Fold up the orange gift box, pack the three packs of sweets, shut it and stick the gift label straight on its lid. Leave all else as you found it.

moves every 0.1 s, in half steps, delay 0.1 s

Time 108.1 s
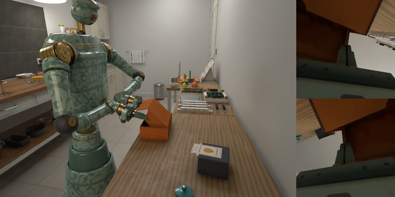C517 R498598479594522472531489595002e412582431 L508598527597522488510511599002e480563597

R500504498502500502500
hold
R500500500500500500500
hold
hold
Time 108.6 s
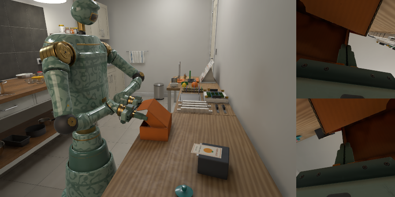C517 R498598479594522473530489595002e412582431 L508598527597522488509511599002e479563597

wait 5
R500500500500500500540
R500500500500500500540
R500498500500500500540
R500498500500500500532
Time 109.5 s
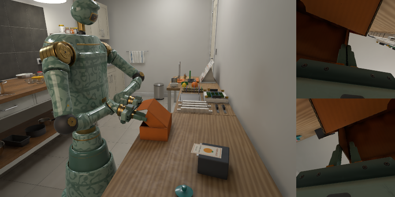C517 R498598479594522473530489595037e412582431 L508598527597522488509511599002e479563597

hold
hold
hold
R486498503502492500500
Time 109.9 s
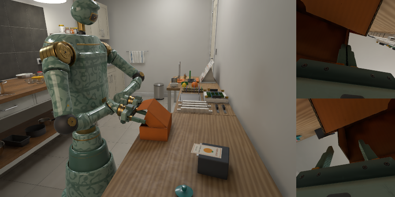C517 R498598479594522473530489595069e412582431 L508598527597522488509511599002e479563597

R466494504502478502500
R456492501500464502500
R457490493498458504500
R468488476493450509500e498408388
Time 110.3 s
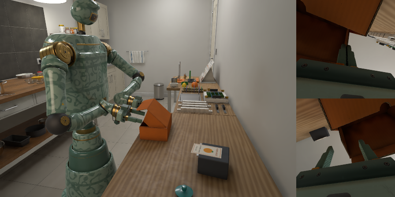C517 R491597479597523491512489599069e409577421 L508598527597522488510511599002e480563597

R479490457487442513500e501372376
R488490445483440517500e494354388
R490486447480442524500
R495478460476446526500
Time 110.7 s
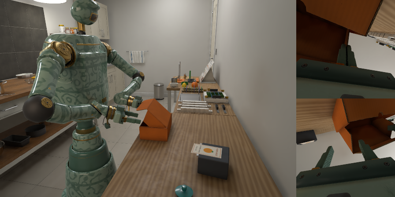C517 R487595469590535526472498596069e408553397 L508598527597522488509511599002e479563597

R503472480474454528500
R510466493472462528500
R514462505470468528500
R515462511468470528500
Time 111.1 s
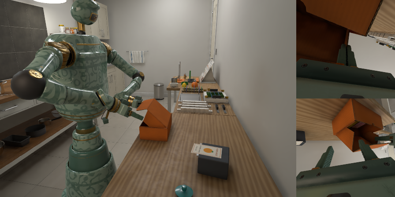C517 R488589465569559542444507582069e410530388 L508598527597522488509511599002e479563597

R513462515464468531500
R513460519462466535500e605390536
R516464531460466535500
R519472543462468531500
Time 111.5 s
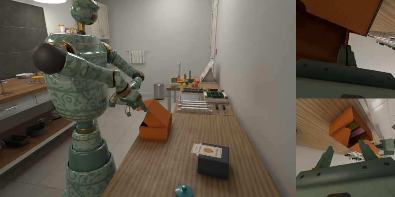C517 R491581469543582537425510565069e428511391 L508598527597522488509511599002e479563597

R520484561466470527500
R520494577470472524500
R520502587472472522500
R521506591473472520500
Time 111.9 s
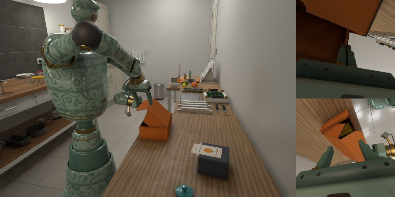C517 R495578483519596522411507544069e452495411 L508598527597522488509511599002e479563597

R521508591475474520500
R518512587477476520500
R515516571484480521500
R514522551490486523500
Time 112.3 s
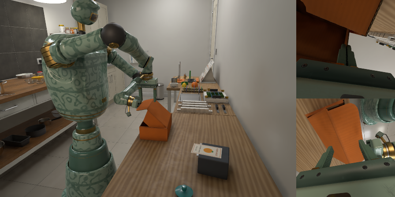C517 R500581502501600506403499526069e468494438 L508598527597522488509511599002e479563597

R510528529498492524500
R507534514504496524500
R504526504503498518500
hold
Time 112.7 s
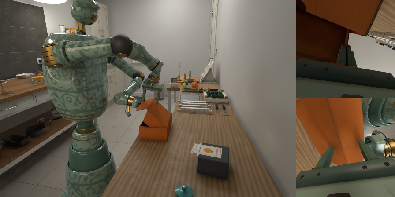C517 R502587507482598504404482520069e473504451 L508598527597522488509511599002e479563597

hold
L500500500498502502540
L500500500498500502540
L500498500500500500526
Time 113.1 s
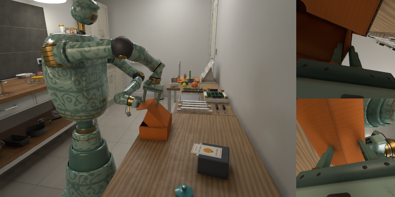C517 R502587507481598504404480520069e474506452 L508598527597523488510511599034e480562597

hold
hold
Le483516511
Le458536527
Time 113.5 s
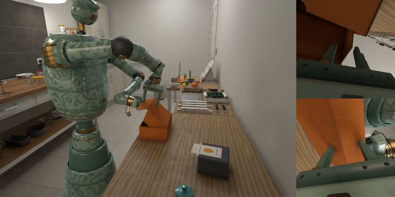C517 R502587507481598504404480520069e474506451 L508598527597523488510511599045e480562597

Le440548532
L500498502e432550529
Le426548525
L500496502498500498500e421546520
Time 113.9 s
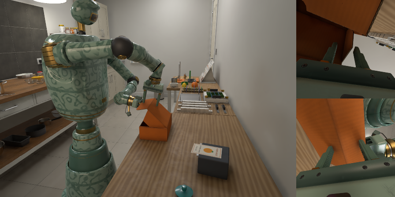C517 R502587507481598504404480520069e474506451 L508598527596524488510511599045e468571603

Le417544512
L500498500500500498500e414542504
L500498500e410540497
L498498502e405536489
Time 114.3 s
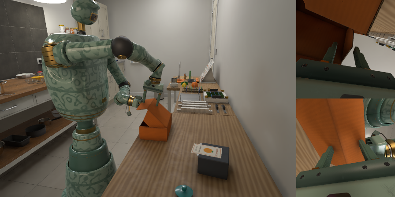C517 R502587507481598504404480520069e474506451 L509598527596523488510512599045e451581606

L498498502500500498500e402530481
L500498502e400526471
Le399520461
L498498502e398514451
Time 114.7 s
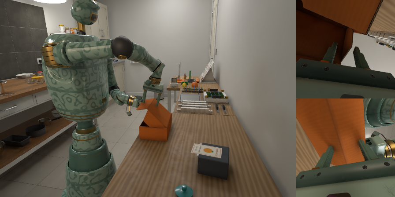C517 R502587507481598504404480520069e474506451 L509598527596523488510512599045e430588602

L498498502e399506441
L498500502502498498500e403498431
L492498505502504498500e416492444
L475494508500518500500e447488512
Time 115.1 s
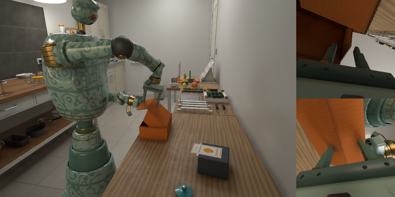C517 R502587507481598504404480520069e474506451 L508598527597523488510511599045e408589589

L459488513500532500500e484486581
L459486521502540502500e517478625
L472488528506548504500e553466649
L491488539514556505500e601438675
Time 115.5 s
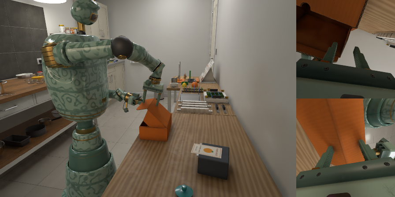C517 R502587507481598504404481520069e474506451 L501596531590525465534510594045e403586602

L507490548519560511500e644402682
L522496549519560519500e668368656
L533504540520550527500e662358608
L544508525519534535500e642382552
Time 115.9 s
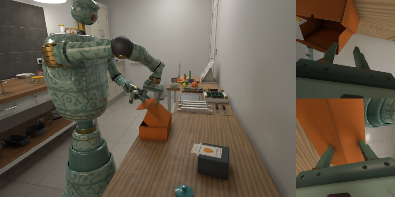C517 R502587507481598504404481520069e474506451 L503595541566539435569504572045e430567637

L549510512517520541500
L552514502517514545500
L560516496518510549500
L563514489518506553500e593470451
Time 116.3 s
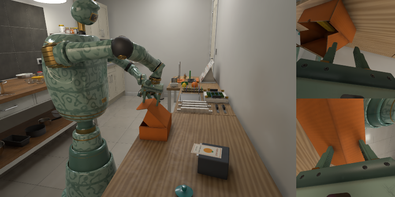C517 R502587507481598504404481520069e474506451 L514598543541563434575518563045e457547643

L567514485518504559500e591488429
L573516481519506567500e597494403
L578516468516506561500
L579516454513506547500
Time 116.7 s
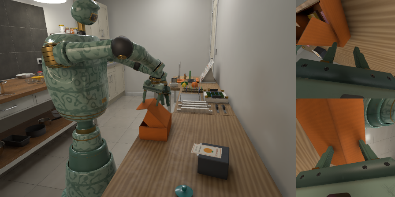C517 R502587507481598504404481520069e474506451 L530601540505581442564542564045e477543628

L572526443510502529500
L563536429505500514500
L536544423
L508548423
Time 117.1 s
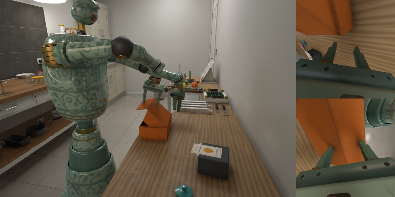C517 R502587507481598504404480520069e474506451 L545607526488583446558550565045e491544597

L485550431
L473548438
R498508500500500494500 L468538452
R498518500497500484500 L467526466
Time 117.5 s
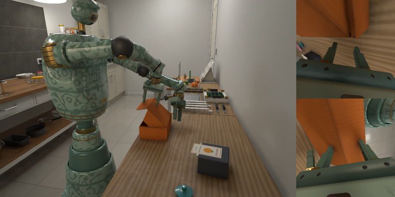C517 R502588507481598504404481520069e474506451 L542616511488584447557549565045e491548580

R500526500496500478500e498484500 L477512482
R506528498496500476500e498484502
R510526497494502478500e500496506 L498502500
R512526497495502482500e503508508
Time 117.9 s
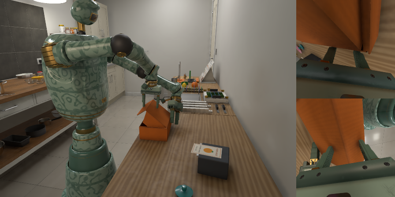C517 R503593507497600501402497520069e473504451 L538619508489584447557549566045e490551580

R514524497497500490500e503512508
R516522497500500494500
R516522495
R514520497
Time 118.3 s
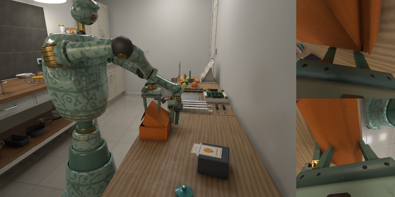C517 R506598506504600499402504521070e474506453 L538619508489584447557549566045e490551579

R508520497500500494500
R498520500497500484500
R492520501494500478500
R488518501494500476500
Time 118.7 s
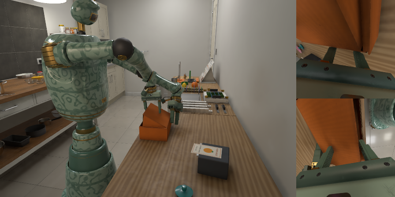C517 R507602506511599498403512521070e474507454 L538619508489584447557549566045e490551579

R490512501497500484500e500498506
Re500506498
L500500500
R498500500
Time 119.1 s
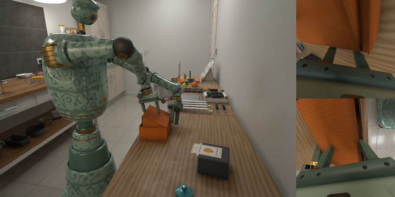C517 R505604507521598496404521520070e474506455 L538619508489584447557549566045e490551579

R498500500500500500525
R498504500501500510500 L511478515
R498508500504500526500 L529450538
R496510502509500535500 L530436554504496500500
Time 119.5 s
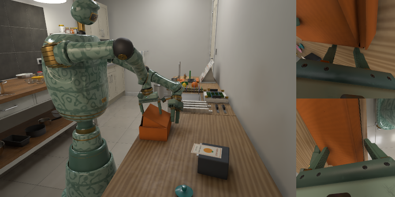C517 R505604506516599496404517521095e474507455 L540616510489584447557549566045e490550581

R496514502509500537500 L516438557510492499500e515460567
R496514500509500535500 L494444561518486497500e510454583
R494514502508498529500 L473448566524480496500
R496514500505498520500 L457452569530476498500
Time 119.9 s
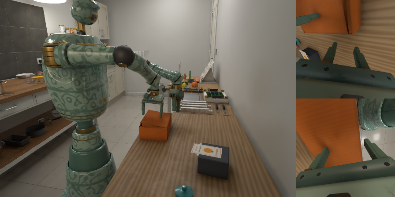C517 R504606507491600502403491521095e474515454 L541603523495589455552541575045e493542595

R498514502 L449454570532474498500
R498512502 L447456572534474498500
L447456572536474497500
L449454572536472497500
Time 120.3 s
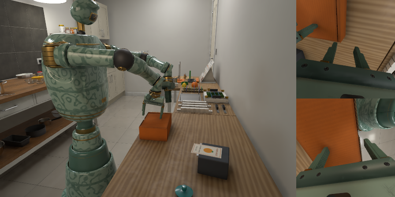C517 R504607507486599503403486520095e474519455 L530593538504597477536520591045e492530611

L449454572534472498500
L464468553524480498500
L486486523512492499500
hold
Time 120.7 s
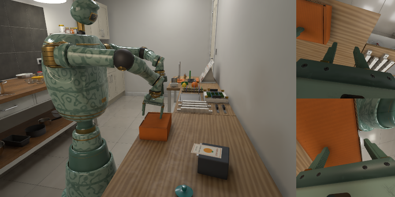C517 R504607507487599503403487520095e474518455 L522585551510599497520501598045e490519618

hold
hold
R498470500502500504460 L500500500
R500430496502500502460
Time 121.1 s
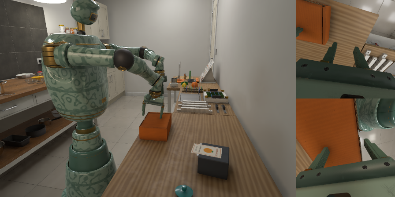C517 R504607507487599503403486520095e474518455 L522585551509600498521500598045e490519618

R507418479502500494460
R511434457501498484474e488436451
R521458428500498470500
R531478403499498460500
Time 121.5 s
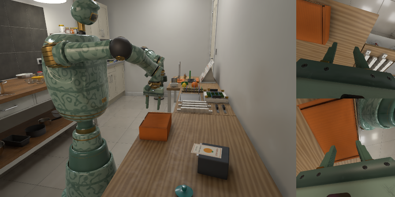C517 R506592500496600503402495520040e473507447 L522585551509600498521500598045e490519618

R536490389500498452500
R535494381502498448500
R535494381502498448500
R536494383500496448500e426536387
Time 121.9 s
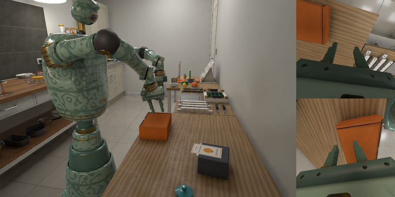C517 R514590476531595504406530519040e464500425 L522585551509600498521500598045e490519618

R538498385500496448500e414564390
R538502385500498448500
R534510389500500448500
R532516395500500450500
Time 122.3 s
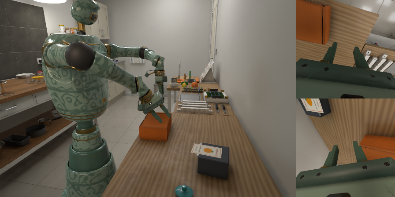C517 R521590451564577506424562517040e447511403 L522585551509600498521500598045e490519618

R531522397500498452500
R529528402499498454500
R525530408499500458500
R522530416501500462500
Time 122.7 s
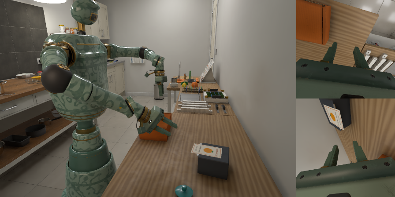C517 R527595430586551507449584516040e430527394 L522585551509600498521500598045e490519618

R514524439500498472500
R504514470
R501502492
hold
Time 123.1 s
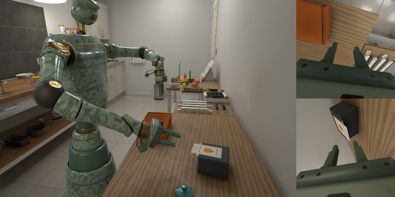C517 R530599420593537508462591516040e421540394 L522585551509600498521500598045e490519618

hold
hold
R520516503493500484500
R540532505488500471500e517578545
R547538507490500471500
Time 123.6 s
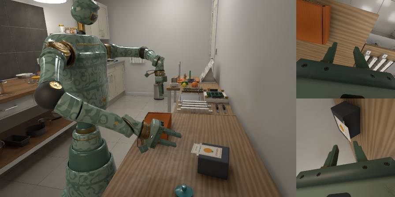C517 R531600420594533507466593513040e421544396 L522585551509600498521500598045e490519618

R546530505492500475500
R542522503495500484500
R542514501497500492500
R544508499
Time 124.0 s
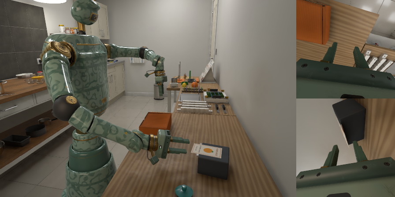C517 R541607421598517507483598507040e428557407 L522585551509600498521500598045e490519618

R540508497
R526502498
hold
hold
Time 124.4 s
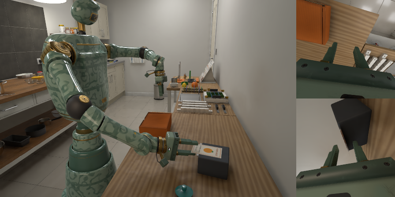C517 R549608420599515507484599507040e436558413 L522585551509600498521500598045e490519618

hold
R498500500500500500460 L500500500500500500495
hold
hold
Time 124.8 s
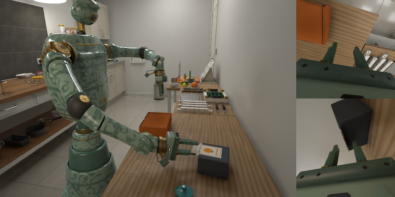C517 R549608420599515506484598507023e436558413 L522585551509600498521500598041e490519618

R498504500500500502500
R498498500
R496484500
R494466502
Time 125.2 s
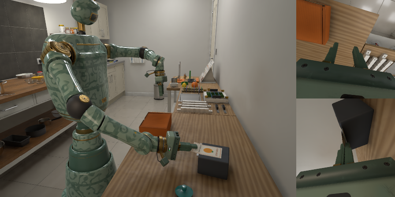C517 R549607420599515506484599506000e436558413 L522585551509600498521500598040e490519618

R490450503
R486436505
R485424509
R474434532500498498500e475466464
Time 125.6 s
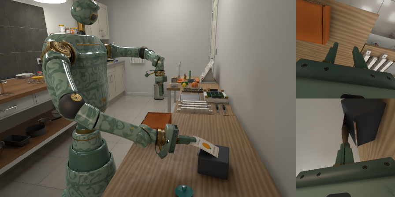C517 R548598421599516506484598507000e431554407 L522585551509600498521500598040e490519618

R459458567500496498500
R447484594500494500500
R442496607500492500500
R440500609500492500500
